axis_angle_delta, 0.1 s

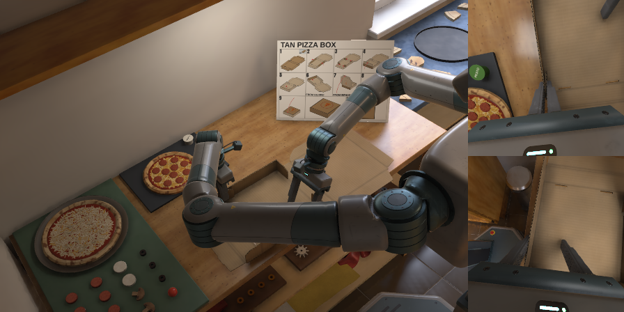R 455 162 21, -5 38 -92, 100 -3 -6, 79. L 665 306 32, 0 -8 -100, -100 5 -1, 7. Base. Camera -256 834 1279, 59 -38 -71, -61 -79 -9

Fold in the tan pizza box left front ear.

right position: 0.1 0.1 -0.9; rotation: -0.06 0.94 0.33 1.6; gripper: 8.0
left position: -0.1 -0.4 -0.1; rotation: -0.59 0.60 0.54 0.9; gripper: 3.6
base: 0.0 0.0 0.0
